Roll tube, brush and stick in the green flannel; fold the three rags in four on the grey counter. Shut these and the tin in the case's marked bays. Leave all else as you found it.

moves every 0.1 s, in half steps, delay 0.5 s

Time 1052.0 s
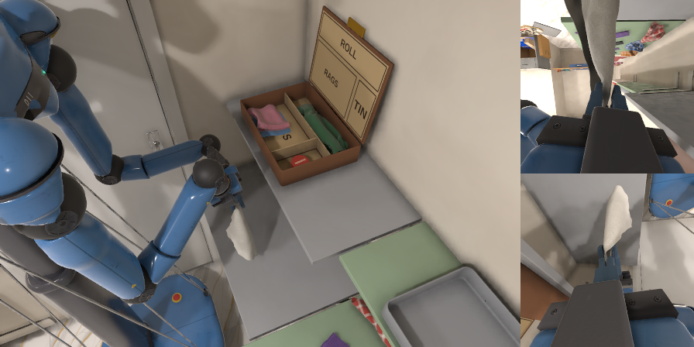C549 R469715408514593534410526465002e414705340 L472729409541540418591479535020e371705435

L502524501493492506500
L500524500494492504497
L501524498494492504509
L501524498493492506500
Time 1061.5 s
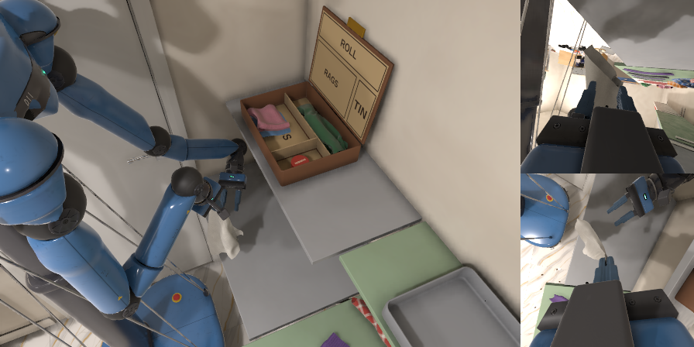C549 R457716404514593535548463580002e406705331 L458765435487547413599500485041e406695454

R500500500495460485500
R498500499495464485500
R498500499496470488500
R500500500497474490500
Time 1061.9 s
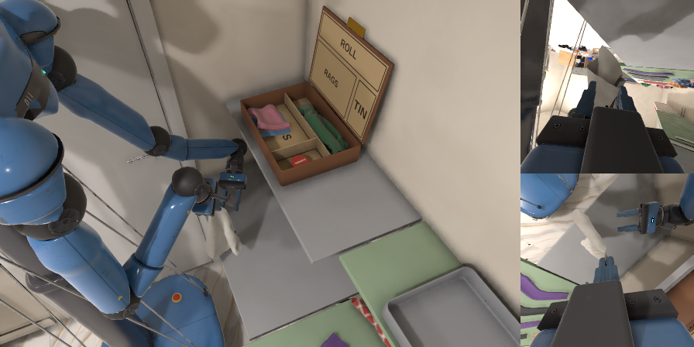C549 R457717404513593535505464593002e406705331 L458765435487547413599500485041e406695454

R500500500497478492500
R500498500496482494500
R500498500498486495500
R500500500500488496500
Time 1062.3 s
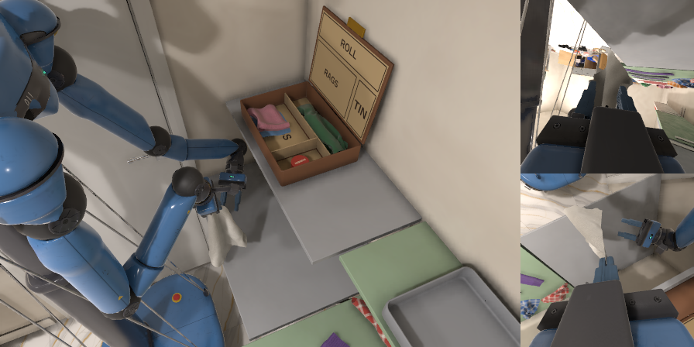C549 R457717404514593535473470591002e406705331 L458765435487547413599500485041e406695454

hold
hold
hold
hold
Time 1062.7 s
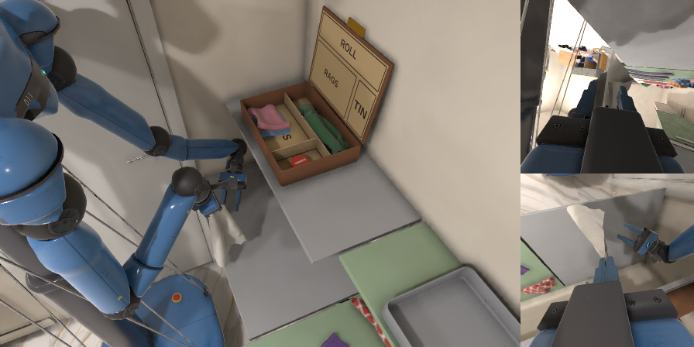C549 R457716404513593534455475586002e406705332 L458765435487547413599500485041e406695454

hold
hold
hold
hold
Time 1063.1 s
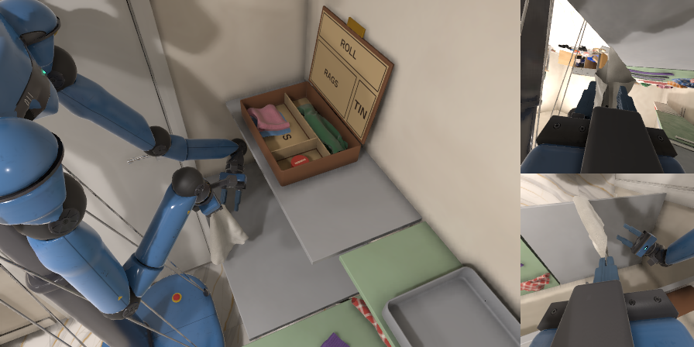C549 R457717404513593535451476583002e406705331 L458765435487547413599500485041e406695454

hold
hold
hold
hold
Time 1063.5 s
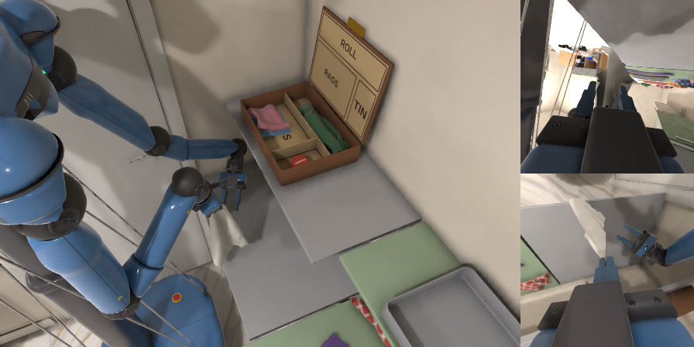C549 R457717404513593535451476583002e406705331 L458765435487547413599500485041e406695454

hold
hold
hold
hold
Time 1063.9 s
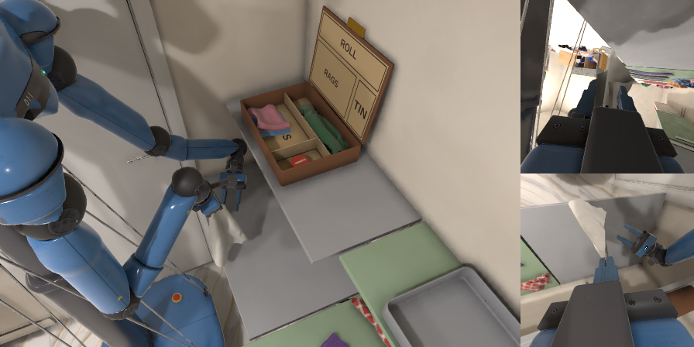C549 R457717404513593535451476583002e406705331 L458765435487547413599500485041e406695454

hold
hold
hold
hold
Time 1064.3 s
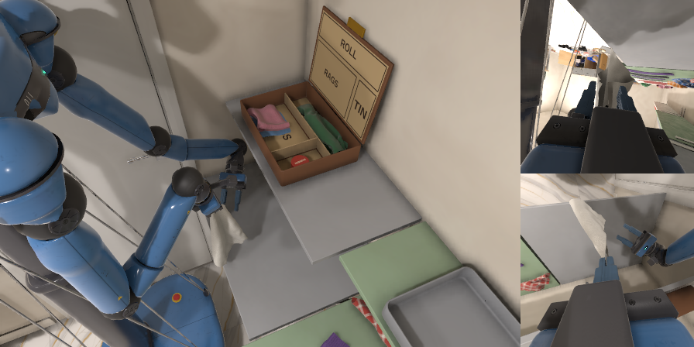C549 R457717404513593535451476583002e406705331 L458765435487547413599500485041e406695454

hold
hold
hold
hold
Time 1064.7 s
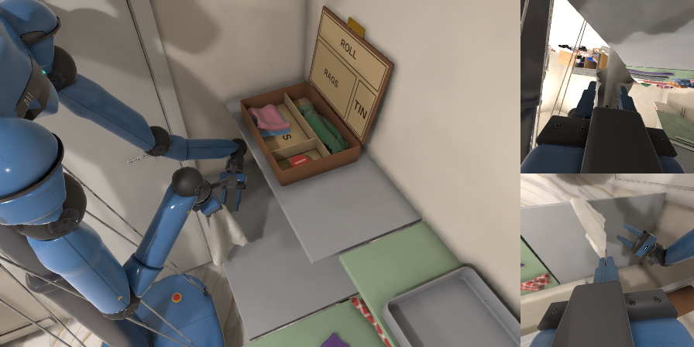C549 R457717404513593535451476583002e406705331 L458765435487547413599500485041e406695454

hold
hold
hold
hold
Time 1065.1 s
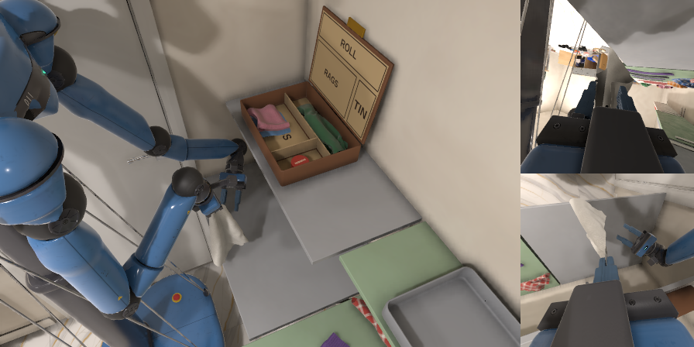C549 R457717404513593535451476583002e406705331 L458765435487547413599500485041e406695454

hold
L494500493498498499497
L487498489496496500492
L481498484494492500500
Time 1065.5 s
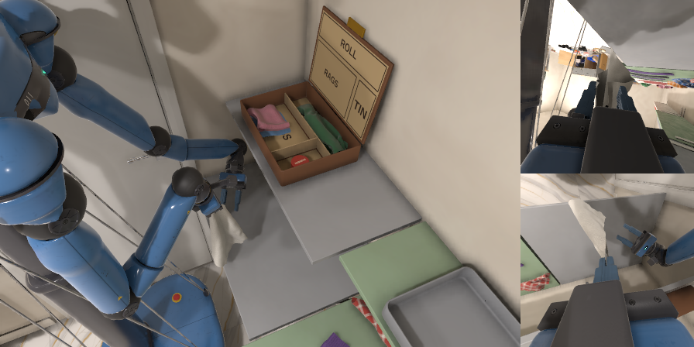C549 R457717404513593535451476583002e406705331 L458765435487547413599500485041e406695454

L480498479494490500487
L480498475493490502500
L482496474491490501500
L485498473492490499500
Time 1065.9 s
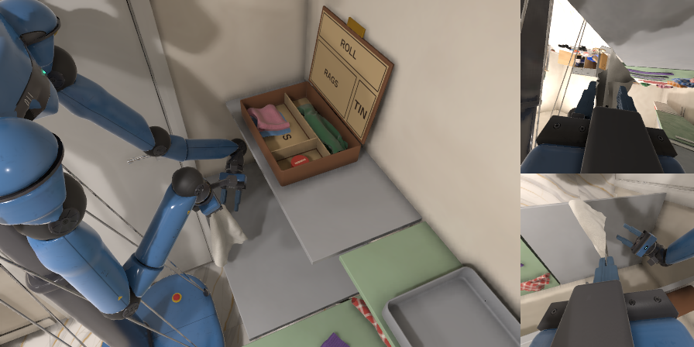C549 R457717404513593535451476583002e406705331 L458765434487547413599500485041e405695454

L487498473494492500500
L487498472493494502500
L490498470494496500497
L492498471496496500500
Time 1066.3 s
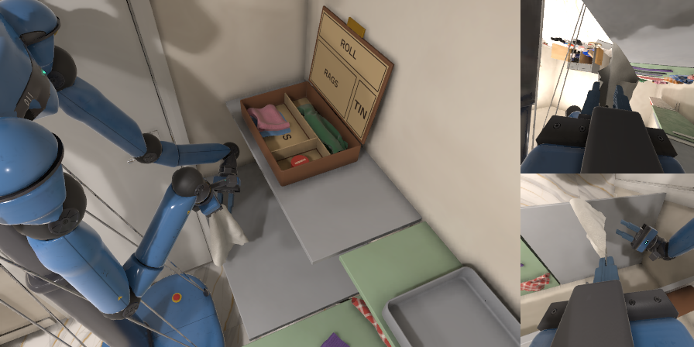C549 R457717404513593535451476583002e406705331 L453765430493542410600500492028e397699450

L496496473496496500500
L497498480496496500500
L499498487
L498500493
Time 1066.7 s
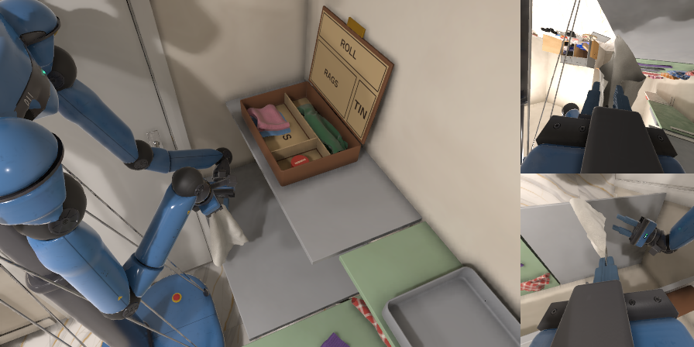C549 R457717404513593535451476583002e406705331 L450764424498537407600500498028e390702446

hold
hold
hold
hold
